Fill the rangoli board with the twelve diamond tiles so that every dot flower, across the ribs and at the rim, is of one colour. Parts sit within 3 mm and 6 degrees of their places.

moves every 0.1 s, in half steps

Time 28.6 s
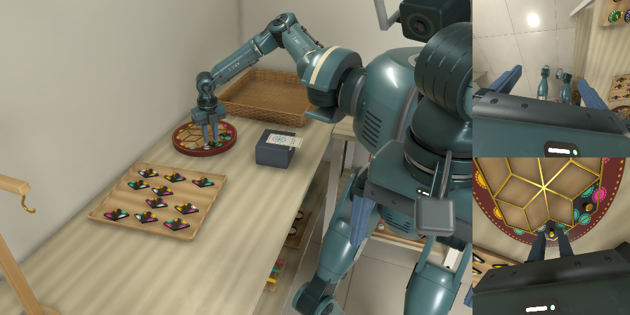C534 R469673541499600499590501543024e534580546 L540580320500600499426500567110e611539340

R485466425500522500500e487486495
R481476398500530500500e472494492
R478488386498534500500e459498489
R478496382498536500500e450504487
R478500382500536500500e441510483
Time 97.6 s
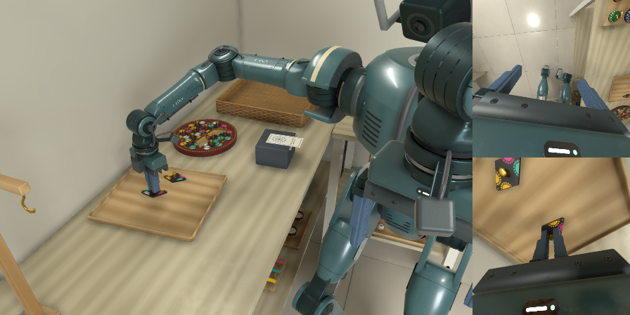C534 R433668472499600498576500435011e489593520 L540580319500600500426500567110e611540339

R540488614502440500500
R540494614502440500500e570486564
R540496614502438498500e572490556
R540498614500438498500e570488548
R540500616502438500500e571484541
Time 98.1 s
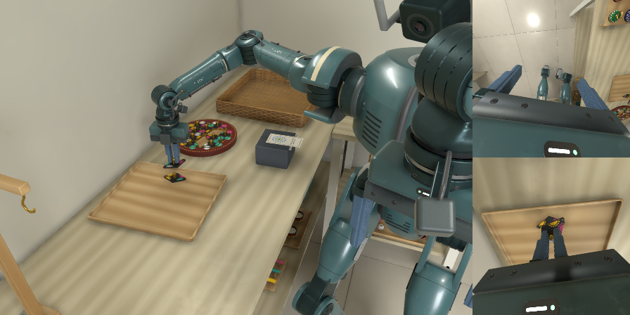C534 R444666503499600498599501487011e509589537 L540580319500600500426500567110e611540340

R540498614502438500500e570488536
R540498616502438498500e564492529
R540500614500438498500e561494523
R540502612500438500500e553498519
R537504600500444500500e546500514
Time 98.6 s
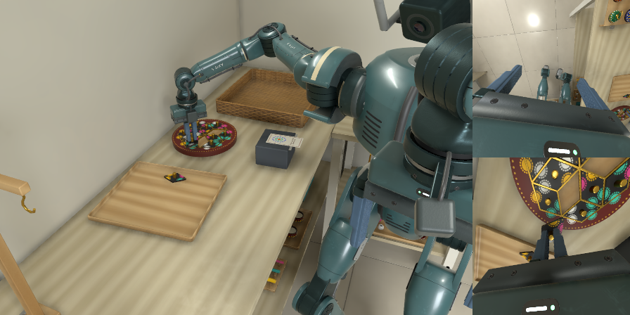C534 R455666535499600498590502543011e526587544 L540580319500600500426500567110e611540340

R531508585502452500500e531506509
R521514559502466500500
R511516532500480500500
R505516515
R501516504502498500500
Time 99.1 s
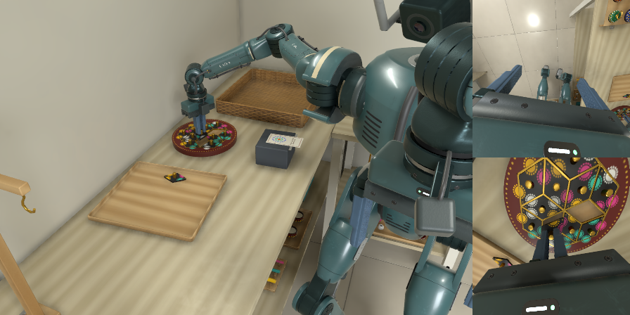C534 R460670549499600498575502566011e531588546 L540580319500600499426500567110e611540340

R500516498
R500514498
R500510500
R500508500
R498506500
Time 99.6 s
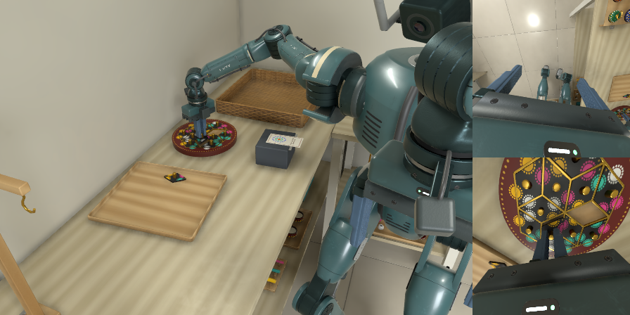C534 R460673549499600499575502566011e530589546 L540580319500600499426500567110e611540340

hold
R500502500
hold
hold
hold
R502506500
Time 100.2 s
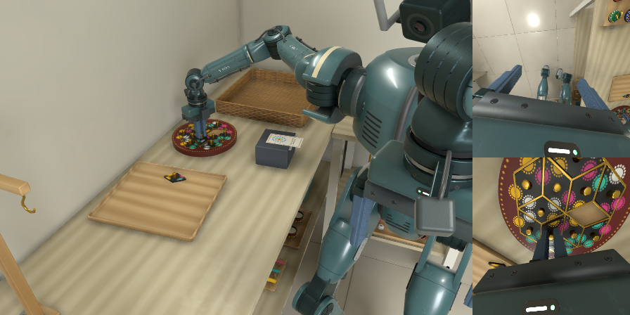C534 R459674549499600499575502566011e530589546 L540580319500600499426500567110e611540340

R502512500
R500516500
R500514500500498500500
R500508500
hold
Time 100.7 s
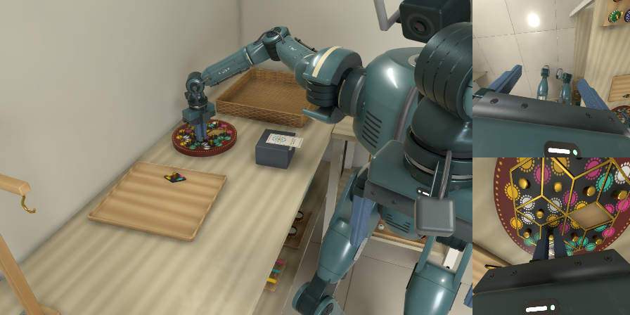C534 R460677549499600499574502567011e529590545 L540580319500600499426500567110e611540340

hold
hold
R500502500500500500513
hold
hold
hold
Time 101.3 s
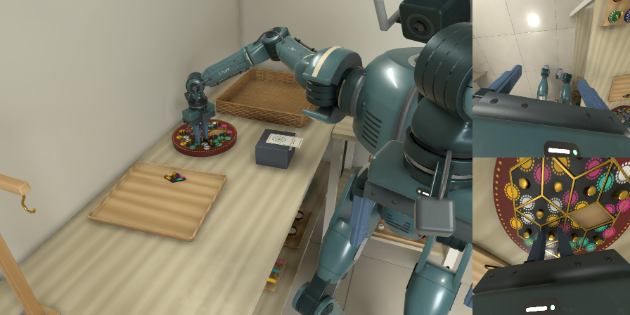C534 R460677549499600499574502567024e529590545 L540580319500600499426500567110e611540340

R500492500
R500480500
R497470486500506500500e509494502
R485462462500518500500
R475464434500530500500
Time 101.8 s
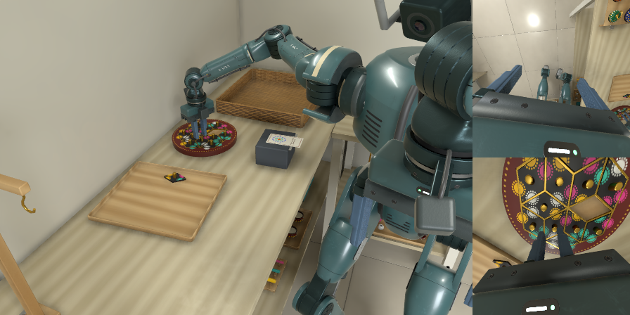C534 R458671545499600499578502562024e530589546 L540580320500600499426500567110e611539339

R466474411500540500500
R461486398498548500500e456496485
R459494392498550500500e447508481
R459498390500550500500e441508476
R460502394500550500500e440508472
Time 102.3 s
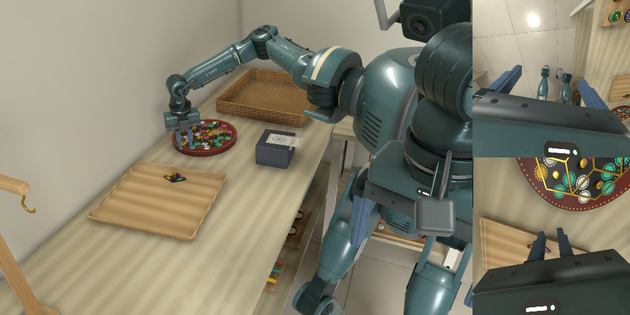C534 R448667518499600499597501524024e517588541 L540580319500600499426500567110e611540339

R463508402498546500500
R471514418498538500500
R479518445500526500500
R491520477500512502500
R499518496
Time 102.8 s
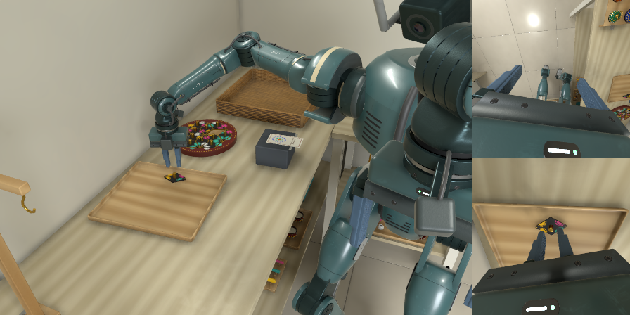C534 R442671499499600499600501494024e505590534 L540580319500600499426500567110e611540340

R500508502
hold
hold
hold
R500512498
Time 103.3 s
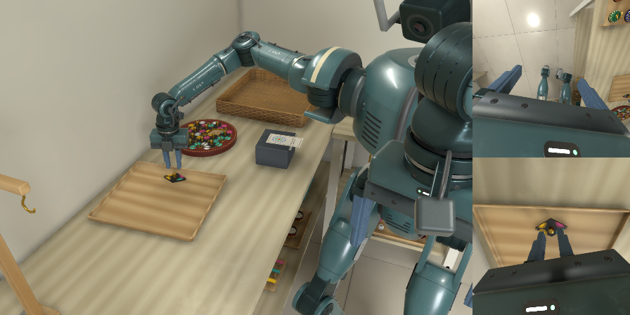C534 R442672500499600499600501494024e505590534 L540580319500600499426500567110e611540340

R497524497
R498530498
R498530500
R500522498
R500512498
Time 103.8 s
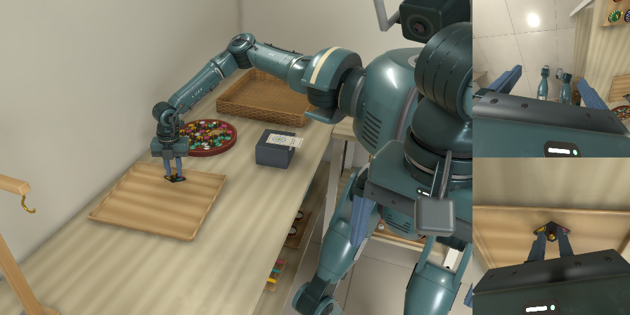C534 R442679499499600499600501494024e502590532 L540580319500600499426500567110e611540340

R500506500
hold
R500500500
R500500500500500500476
hold
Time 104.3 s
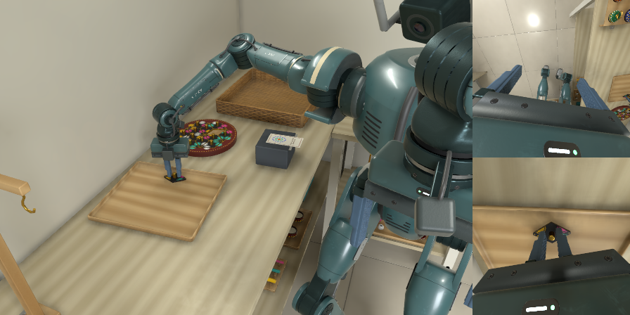C534 R442679499499600499600501494016e502590532 L540580319500600499426500567110e611540340

hold
hold
hold
hold
R500486502
R503472505500498500500
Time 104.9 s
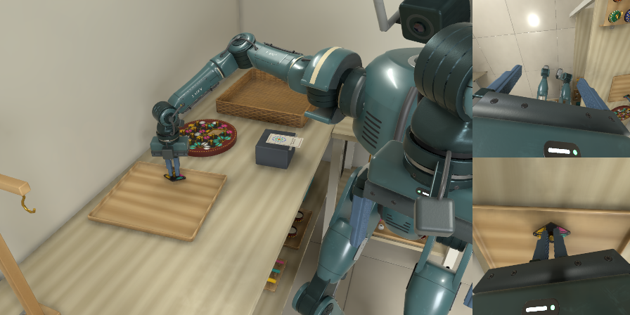C534 R442677499499600499600501494011e502590532 L540580319500600499426500567110e611540340

R514460528500492500500
R524454554500484498500e551492534
R536460580500478498500e568490540
R545468599500474500500e574486539
R548478606500472500500e573488533
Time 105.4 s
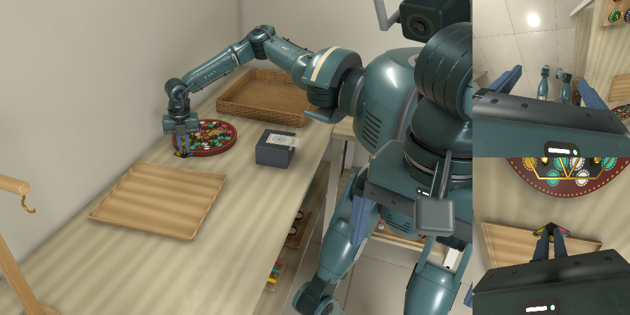C534 R450667519499600498599502513011e517587541 L540580319500600499426500567110e611540340

R551486607500470498500e572490527
R551494609502470498500e568494521
R551496609502470500500e561498517
R551500609500468500500e554498512
R551502607500468500500e549502509
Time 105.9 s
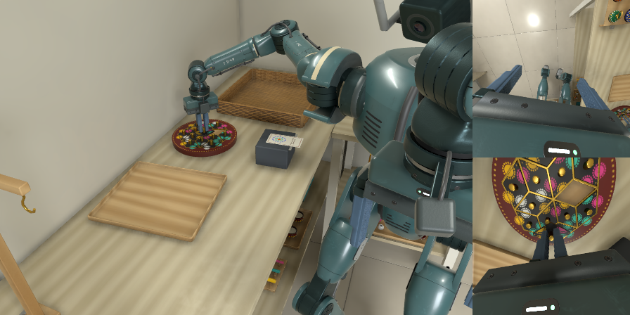C534 R464666549499600498591502541011e535586546 L540580319500600500426500567110e611540340

R544506595500474500500e534508507
R537512582502478498500e523512503
R526516554502484498500e511512502
R515516529502490500500e504510501
R505516513 Le500496502
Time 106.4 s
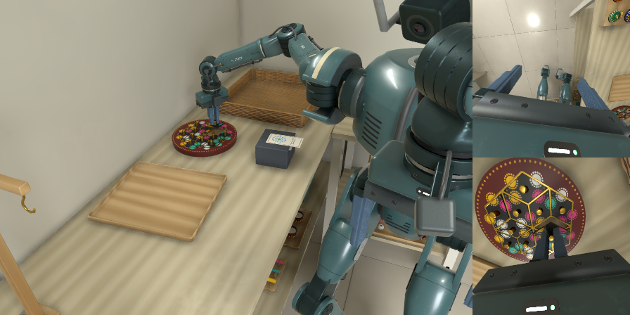C534 R471670565499600499584501554011e540589547 L540580319500600499426500567110e611540340

R501518504
R500516500
R500514498
R500510498
R498508500
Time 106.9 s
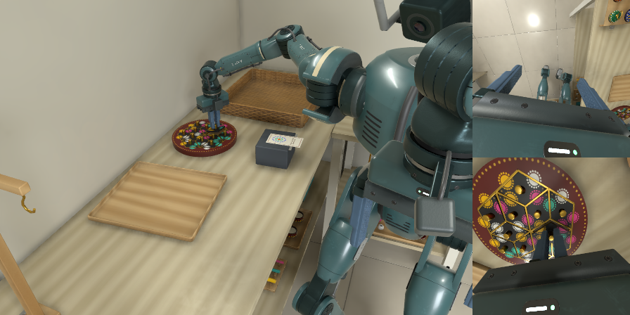C534 R471674565499600499584501554011e539590547 L540580319500600499426500567110e611540340

R498506500
R500504498
hold
hold
hold
R500506500
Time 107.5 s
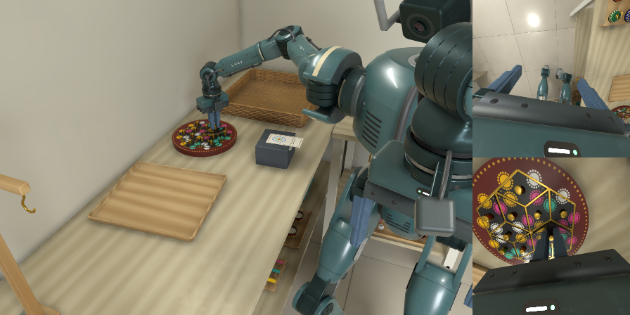C534 R471675565499600499584501554011e539590547 L540580319500600499426500567110e611540340

R500510500500498500500
R500514498
R500512500
R500508500
hold
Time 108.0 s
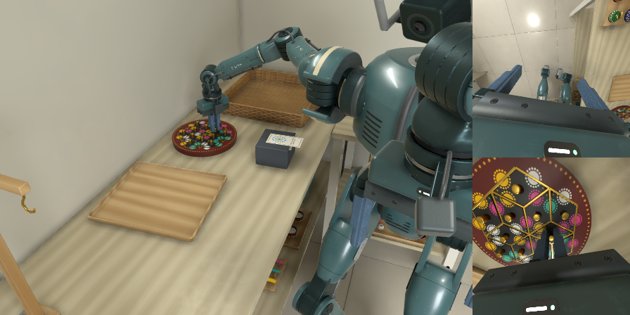C534 R471677565499600499583502555011e538592547 L540580319499600499426500567110e611540340

hold
R500502500500500500513
hold
hold
hold
R500496500
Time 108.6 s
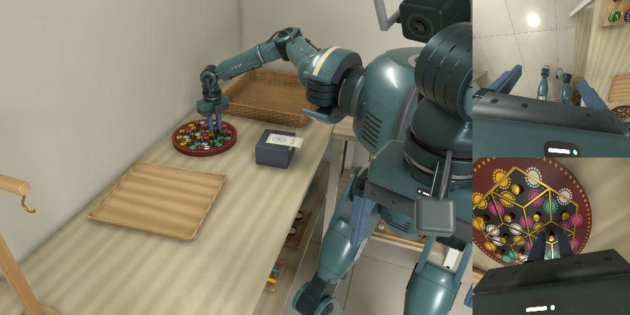C534 R471678565499600499583502555024e538592547 L540580319500600499426500567110e611540340

R500484500e507502503
R500468500
R499440496
R497416488
R496398474
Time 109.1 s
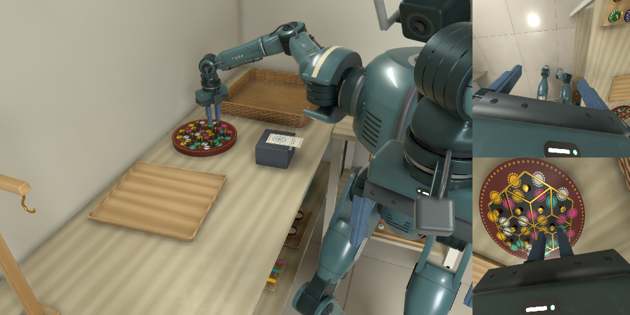C534 R471665564499600499583501555024e541586548 L540580319500600499426500567110e611539340

R495394458498500500540e520458498
R493410442498500500540
R491434434500500500540
R494464444500500498540
R495486460500500498540
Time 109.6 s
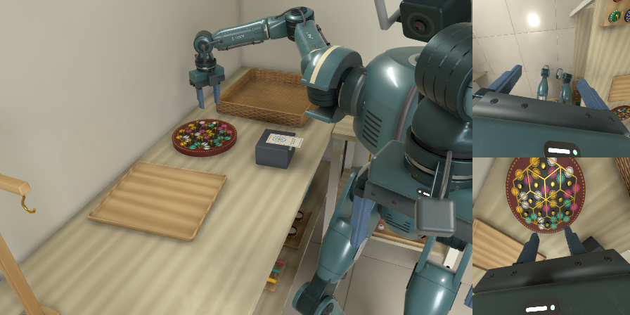C534 R470644550499600499583501555055e545576546 L540580319500600499426500567110e611539340

R497498478498500500540
R499502494498500500540
R500500500500500500537
R500500500
hold
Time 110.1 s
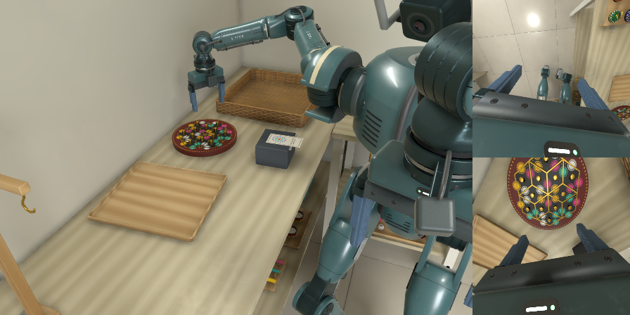C534 R469643547499600499583501555100e544576546 L540580319500600499426500567110e611539340

hold
hold
hold
hold
hold
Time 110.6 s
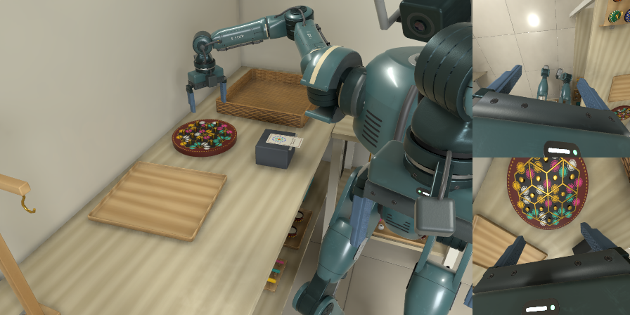C534 R469643547499600499583501555110e544576546 L540580319500600499426500567110e611539340

hold
hold
hold
hold
hold
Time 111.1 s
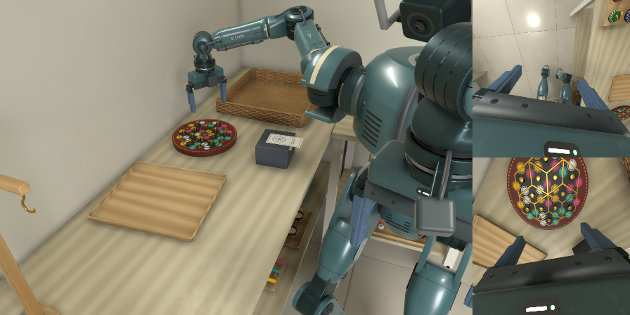C534 R469643547499600499583501555110e544576546 L540580319500600499426500567110e611539340

done
